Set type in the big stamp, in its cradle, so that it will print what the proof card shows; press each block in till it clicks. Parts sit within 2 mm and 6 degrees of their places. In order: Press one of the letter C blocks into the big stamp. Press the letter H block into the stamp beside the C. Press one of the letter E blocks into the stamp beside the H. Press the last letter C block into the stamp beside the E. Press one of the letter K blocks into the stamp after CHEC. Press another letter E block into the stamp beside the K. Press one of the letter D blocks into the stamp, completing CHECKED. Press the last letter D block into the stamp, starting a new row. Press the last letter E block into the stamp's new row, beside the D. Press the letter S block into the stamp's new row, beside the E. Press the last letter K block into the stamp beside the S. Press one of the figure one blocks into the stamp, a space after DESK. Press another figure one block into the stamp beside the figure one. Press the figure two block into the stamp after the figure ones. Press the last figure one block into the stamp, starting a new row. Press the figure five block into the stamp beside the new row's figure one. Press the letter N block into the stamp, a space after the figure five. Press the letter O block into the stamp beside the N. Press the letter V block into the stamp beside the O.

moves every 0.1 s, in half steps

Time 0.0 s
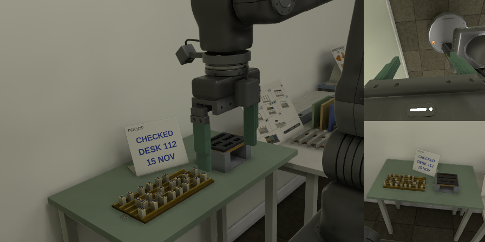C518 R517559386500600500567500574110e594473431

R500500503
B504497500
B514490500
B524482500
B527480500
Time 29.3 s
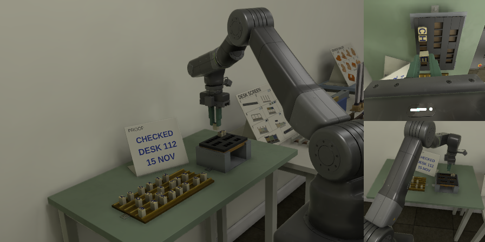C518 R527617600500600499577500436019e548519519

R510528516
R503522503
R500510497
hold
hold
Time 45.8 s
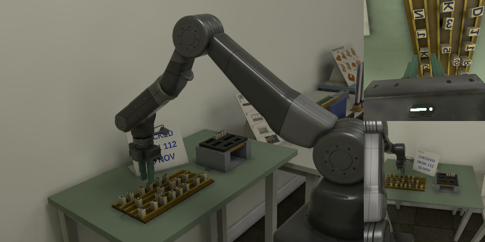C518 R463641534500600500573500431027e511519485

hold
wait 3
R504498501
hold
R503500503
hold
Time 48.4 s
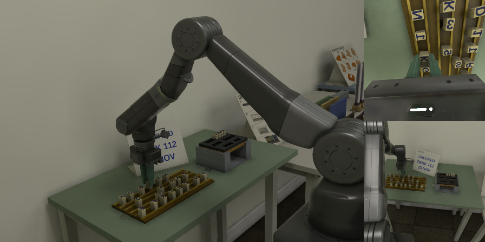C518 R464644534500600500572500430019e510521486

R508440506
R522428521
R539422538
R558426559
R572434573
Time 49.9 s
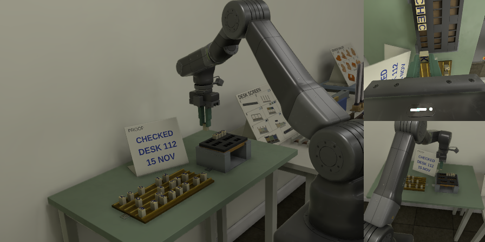C518 R516613588500600499574500433019e544513510

R544536544
R526542525
R512536510
R504524501
R500510497
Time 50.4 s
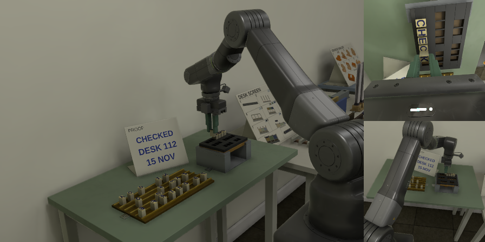C518 R522622596500600500574500433019e545519517

hold
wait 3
R498498496
hold
R499498494
hold
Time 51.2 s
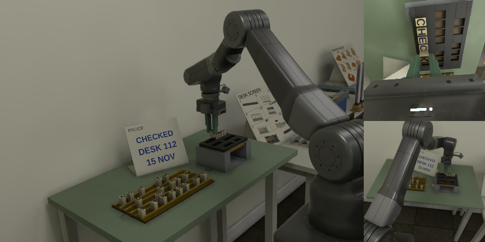C518 R522623595500600500574500433019e545519517

R500496497
hold
R500502497
R500512497
R500516497500498500500
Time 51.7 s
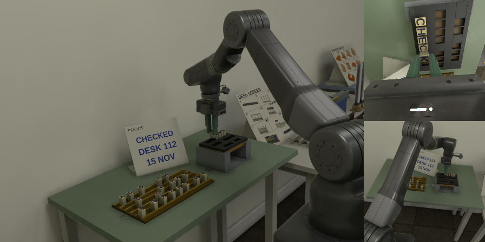C518 R522624595500600500574500433019e545520517

R500512497
R500508497
R500508497
R500510497
R500514497
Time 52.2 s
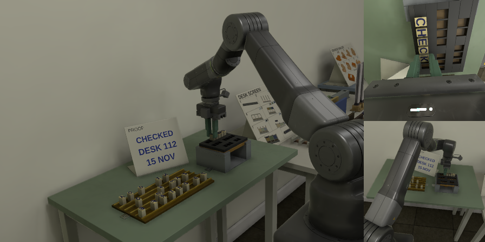C518 R522627595500600500575500434019e544522518

R500516497
R500516497
R500516497
R500518497
hold
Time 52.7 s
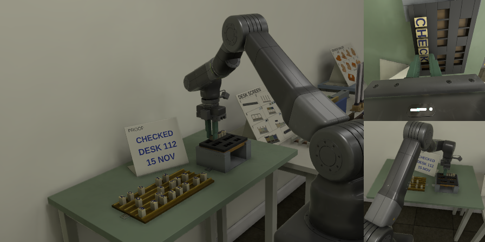C518 R522628595501600500575500434019e544523519

hold
R500508497499500502510
R500502497500500500508
R500500497502500501500
hold
hold
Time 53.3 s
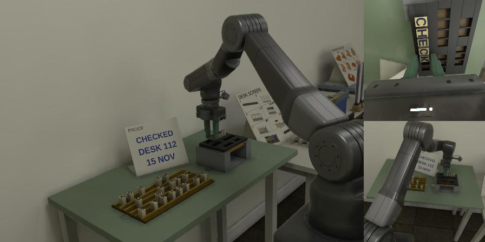C518 R522629595500600500575500434027e544522519

hold
hold
hold
R500486497
R501474496
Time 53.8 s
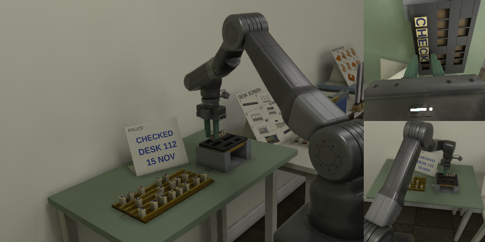C518 R522627595500600500575500434027e544522518

R497464487
R494462476
R484470450
R476484423
R467500397
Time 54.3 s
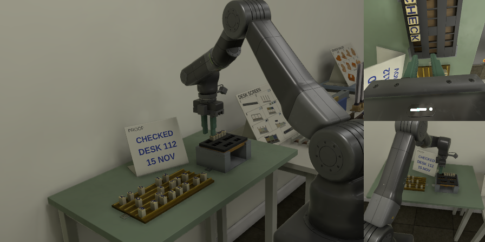C518 R518621583500600500575500434027e544513511

R461512381500502500500
R459524374
R460534376
R464544381
R468552392
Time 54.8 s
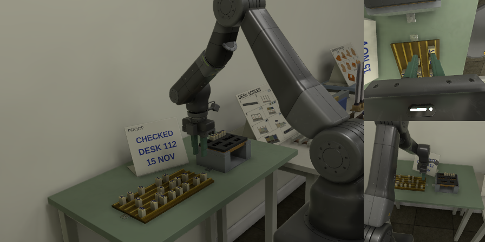C518 R508628554500600501574500433027e537503495

R474556419
R482554446
R493544474
R501530490
R501514498
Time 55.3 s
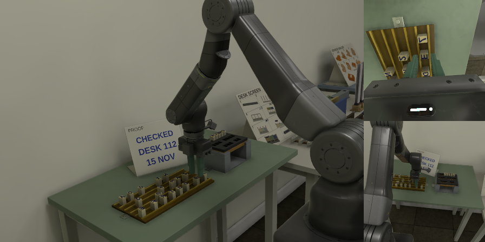C518 R504641541500600500574500433027e530507493

hold
R501498498500502500500
hold
R501498498500500500500
R500500500
R501510498
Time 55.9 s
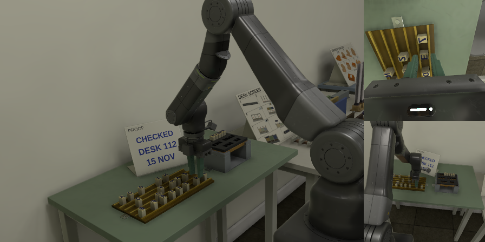C518 R504641541500600500574500432027e530507494

R501520498500502500500
R501520498
R501514498
hold
hold
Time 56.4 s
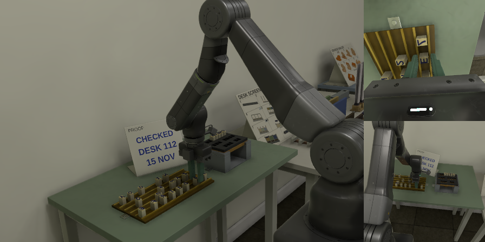C518 R504646541500600500573500432027e528510495

hold
hold
hold
R502500501
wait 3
R501498498500500500473
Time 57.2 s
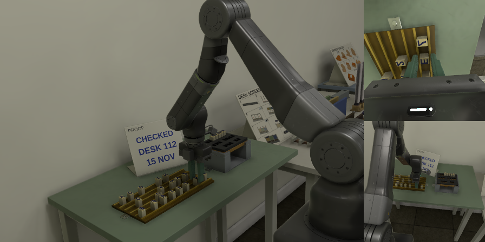C518 R504646541500600500573500432027e528510496

hold
hold
hold
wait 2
R501494498
R501490498
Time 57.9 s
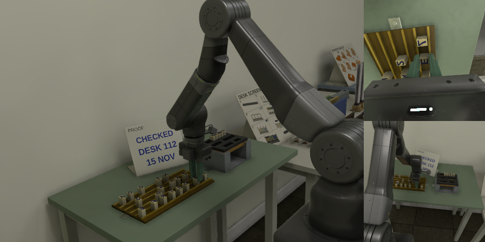C518 R504645541500600500573500432019e528510495

R501482498
R501476498
R501468498
R502460501500498500500
R505454509500486500500
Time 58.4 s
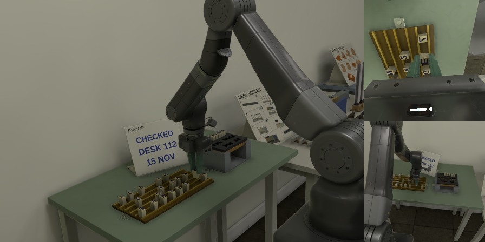C518 R505639542500600500573500432019e531506493

R507452519500468500500
R511452533500442500500
R514454546500420500500
R516456555500406500500
R520460561500400500500
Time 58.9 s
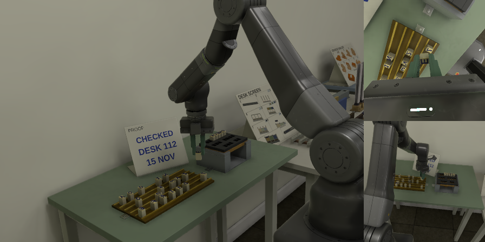C518 R508625553500600500600500492019e538502493

R521466565500398500500
R522470568500398500500
R520474569500398500500
R520476569502398501500
R522480570503398500500
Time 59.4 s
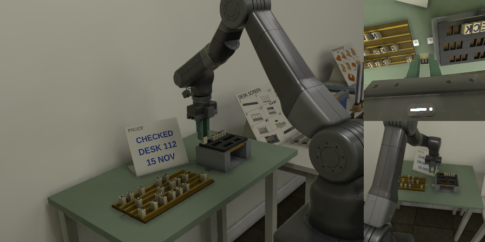C518 R513619570499600499572501569019e542505501

R523484569501398498500
R520490564500398500500
R517496558500398500500
R516500550502398501500
R514502540502398501500
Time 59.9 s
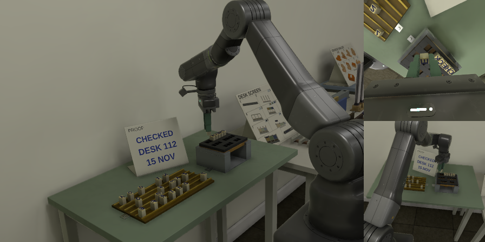C518 R518617587500600499487501599019e544513511

R510508529502404501500
R506512521503414500500
R502518510501436498500
R502518501500458500500
R500516497500478500500
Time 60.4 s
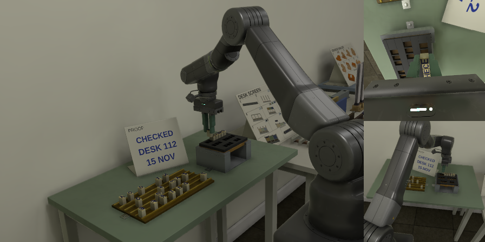C518 R519621592500600500426500568019e544517515

R500510497
R500504497
hold
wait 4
R500496497
hold
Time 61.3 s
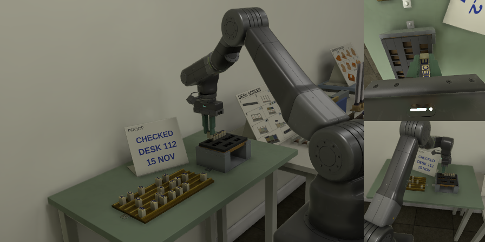C518 R519622592500600500426500567019e544518515

hold
hold
R500508497
R498516496
R498516496
R500510497
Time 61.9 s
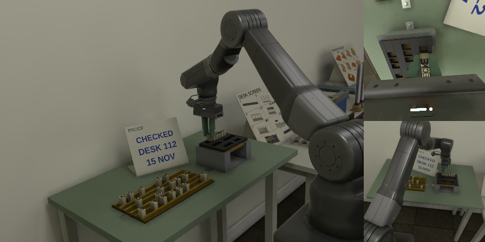C518 R519625592500600500426500567019e543519516

R501508498
R501510498
R500512497
R501514496
R501514496
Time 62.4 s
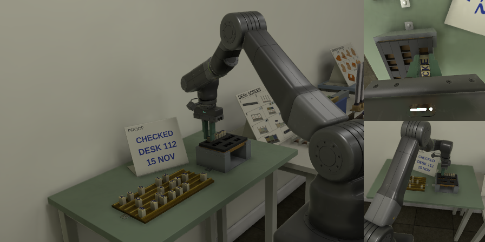C518 R519628592500600500426500567019e543521517

R500516497
R500518497
hold
hold
R500508497500500500510
R500500497500500500508
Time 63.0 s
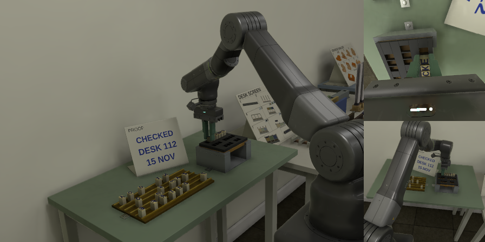C518 R519628592500600500426500567019e543521517

hold
hold
R503496497
hold
hold
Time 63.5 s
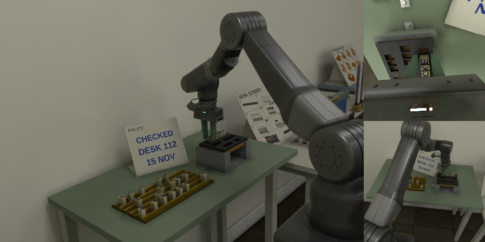C518 R519628592500600500426500567027e543520517

hold
R500486497
R498474496
R492454488
R485442474500502500500
R465442448
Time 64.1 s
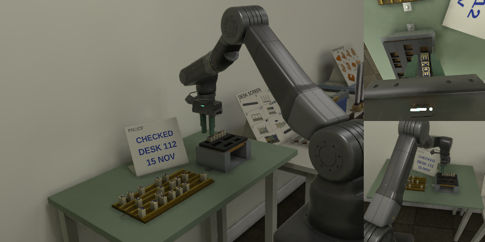C518 R517620590500600500426500567027e543515513

R446452424500502500500
R430470405500504500500
R424486395
R421502389500504500500
R421512389
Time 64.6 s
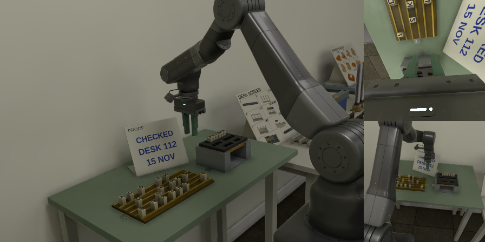C518 R499614565500600501428499569027e537505497

R422520391498504499500
R422524391497504500500
R422528393499504502500
R425534393
R425540393500504500500
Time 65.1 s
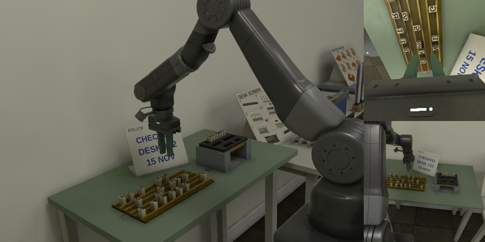C518 R478621537500600500430500572027e525504483

R425544396
R430550403499504502500
R438554412499504502500
R453554432
R466548453500502500500
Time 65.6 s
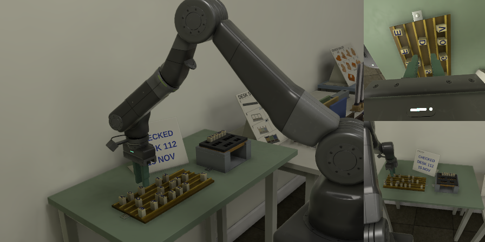C518 R462633514500600500433500574027e512510472

R484538476
R496528492499502502500
R501514498
hold
hold
